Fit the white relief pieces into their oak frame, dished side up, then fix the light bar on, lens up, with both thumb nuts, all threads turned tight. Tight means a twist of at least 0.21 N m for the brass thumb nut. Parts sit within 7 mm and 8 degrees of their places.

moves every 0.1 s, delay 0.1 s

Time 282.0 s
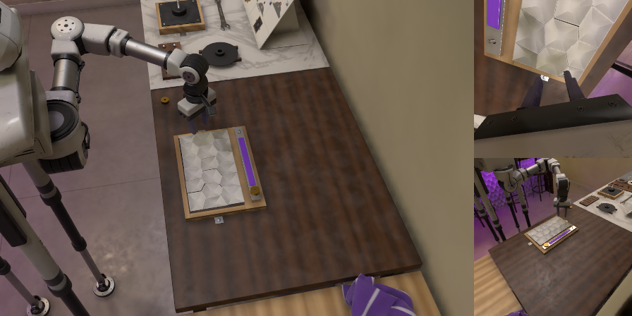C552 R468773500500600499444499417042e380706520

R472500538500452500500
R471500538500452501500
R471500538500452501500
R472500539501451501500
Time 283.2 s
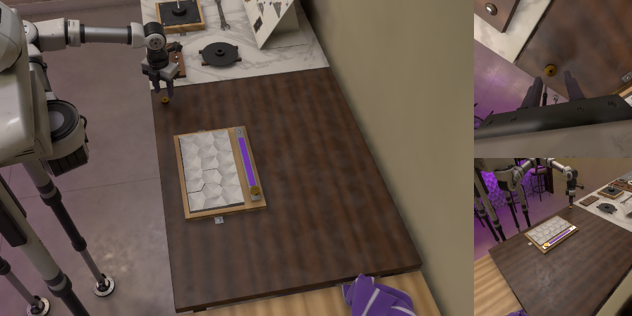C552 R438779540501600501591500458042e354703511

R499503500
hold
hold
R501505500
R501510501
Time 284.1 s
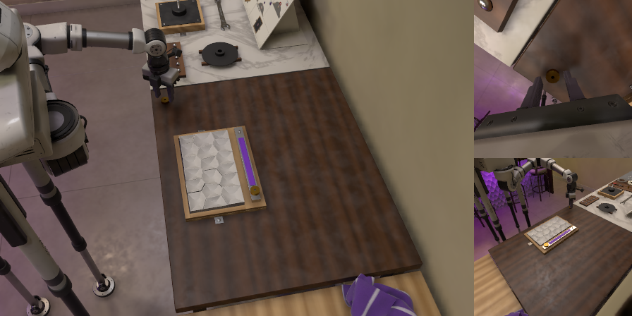C552 R438786540500600501591500459042e355707512

hold
R500502499
hold
hold
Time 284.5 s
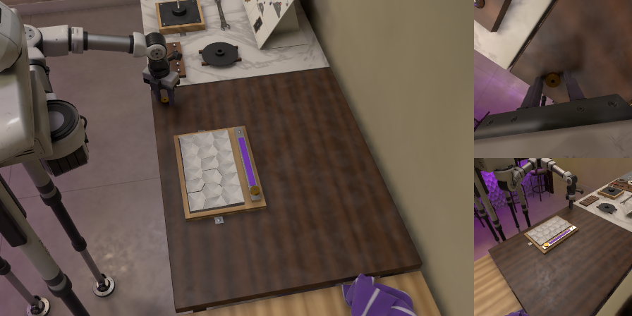C552 R438788540500600501591500459042e355708512

R500500500500500500460
hold
hold
hold
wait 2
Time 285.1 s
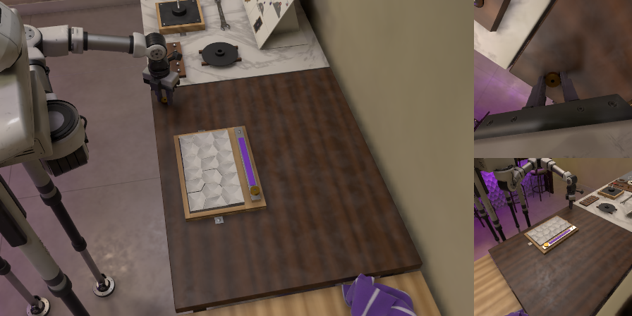C552 R438788540500600501591500459026e355708512

R500499500
R500493500
R501485500500499500500
R504474498500497500500
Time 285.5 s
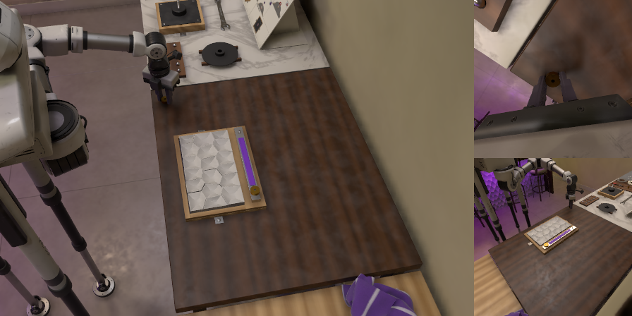C552 R438785540501600501591500459026e355706511

R510467494500494500500
R522467485499487500500
R534471477499480500500
R545482470499473501500
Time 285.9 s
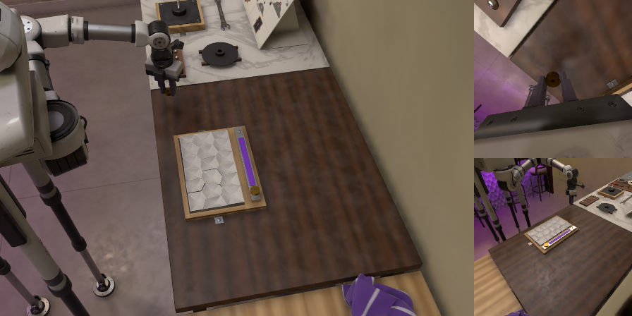C552 R447772534501600501597500476026e360698512

R552492466500469501500e545488512
R555498465500468500500
R555499464499467500500
R554499464499467500500e553504509
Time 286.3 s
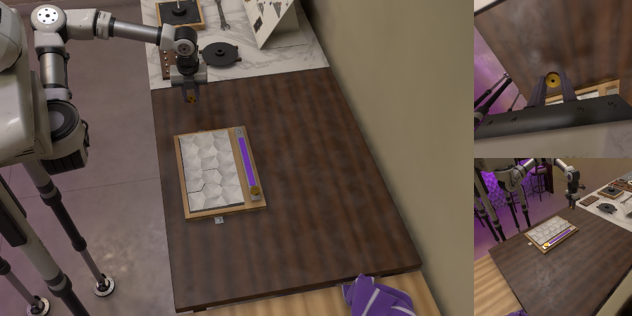C552 R469770520500600501598500520026e380694516

R555500464500467500500e554511508
R555502464500467500500e556507503
R553503465500468500500e557500497
R546506469500472500500
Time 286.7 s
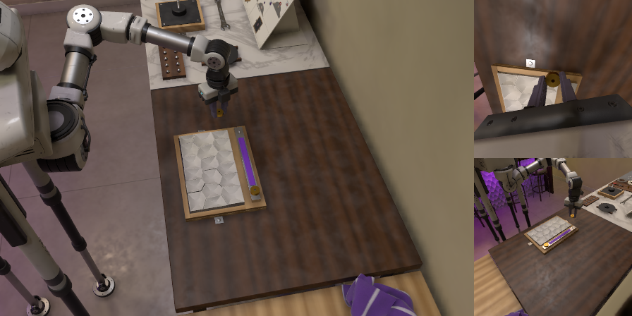C552 R491771505499600501578500562025e404696518

R537508475500477499500
R524508484500485499500
R513507492500492500500
R504505498500497500500
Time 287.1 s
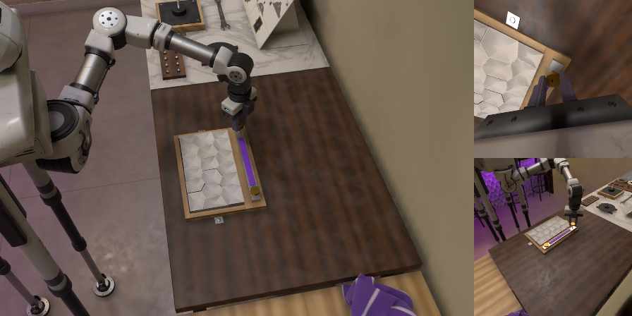C552 R503774498500600501562500579025e416697515

R501502500
hold
hold
R499500500
R497501500
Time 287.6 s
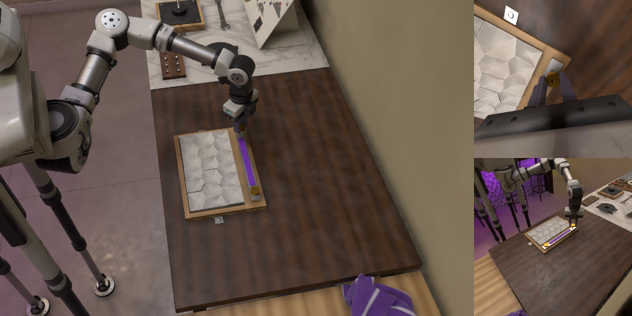C552 R503774498500600501561499579025e416697515

R498503500
R499504500
R500505500
R500505500
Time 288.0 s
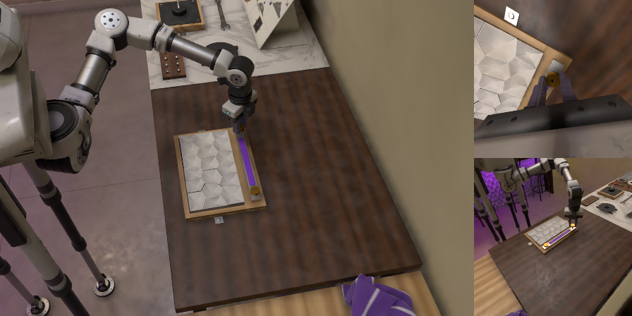C552 R502776498500600501561499579025e416698516

R500504500
hold
hold
hold
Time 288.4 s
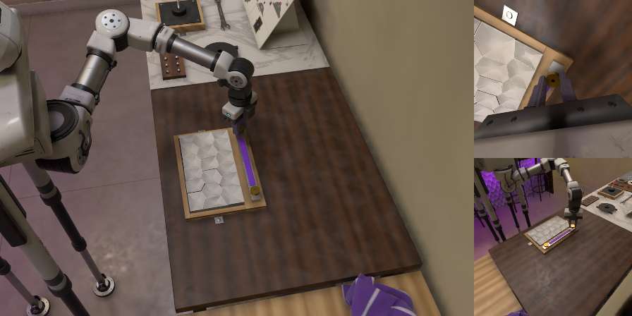C552 R502777498500600501561499579025e416698516

R500501500
R500503500
R500505500
R500504500500504500500
R500502499500524499500
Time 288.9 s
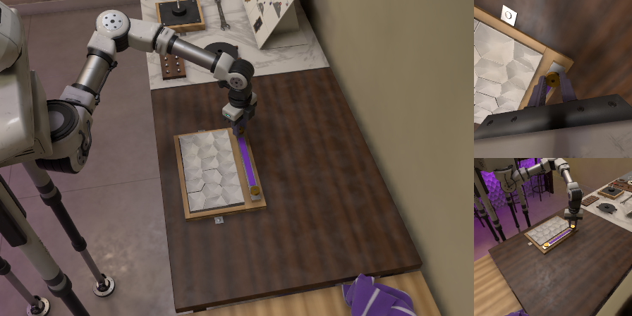C552 R502778498500600501563499578025e416699516

R500502499499547499500
R500502499499559499500
R500502499499562499500
R501502499500562499500
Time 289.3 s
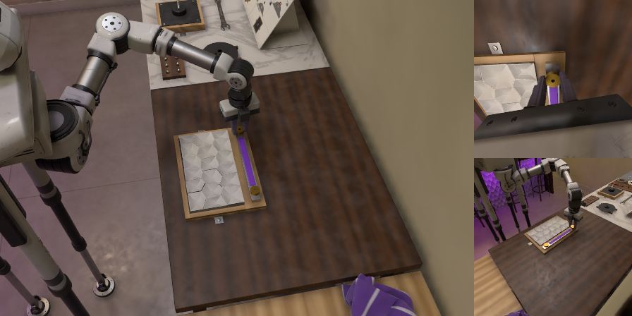C552 R502778498500600501599500516025e416703517

R501501499499562499500
R501501499499562499500
R501501499499563499500
R501501499499563498500
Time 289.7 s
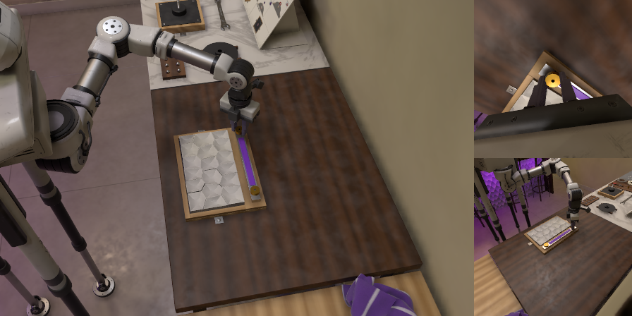C552 R502778498500600501575501434025e415706518

R501501499499563498500
R501501499499562499500
R501501499499562499500
R501501499499562499500
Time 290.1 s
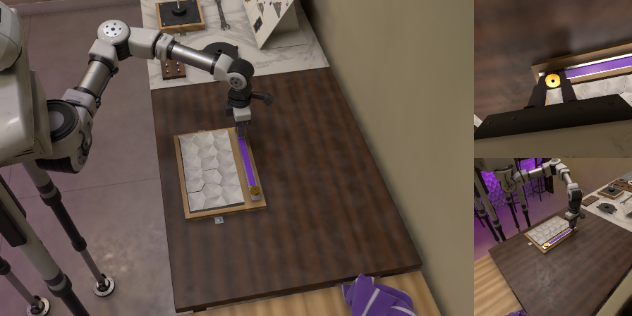C552 R502778498500600501498501400025e415709519

R501501499499562499500
R501501499498562499500
R501501499498563499500
R501501499499563499500
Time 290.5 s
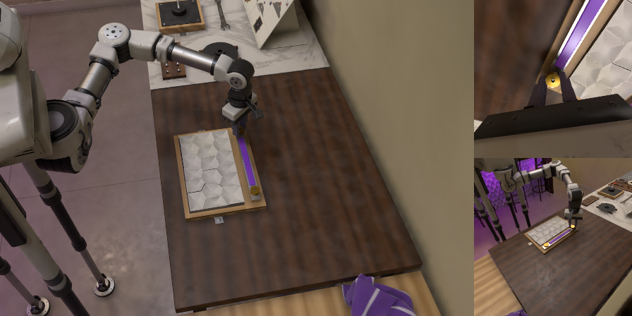C552 R502779498500600500422500438025e415712519

R500501499499562499500
R500501499499562499500
R500501499499562499500
R500501499499562499500
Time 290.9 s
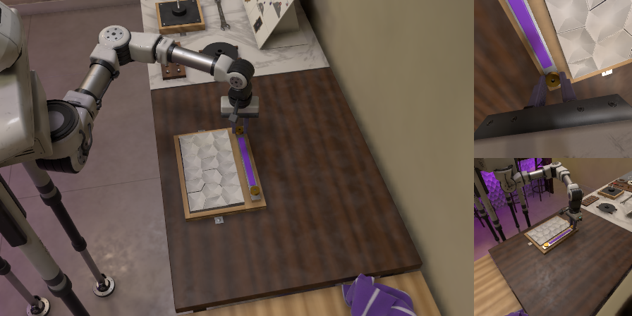C552 R502779498499600500402499521025e415714519

R500501499500562499500
R500501499500562499500
R500501499499562499500
R500501499499562499500
